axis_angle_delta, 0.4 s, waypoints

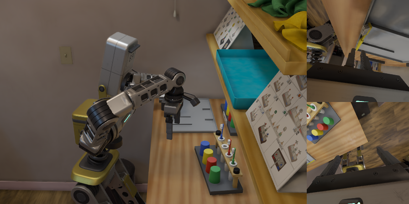R 367 -167 1230, 0 0 -100, 0 -100 0, 110. L 169 517 902, 17 -71 -68, 96 29 -6, 17. Base. Camera 633 -1291 1932, -26 85 -46, 96 29 -1

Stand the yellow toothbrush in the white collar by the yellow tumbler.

right position: 0.0 0.0 0.0
left position: 1.5 0.3 -1.7; rotation: -0.18 0.98 0.00 21.2
base: 0.0 0.0 0.0
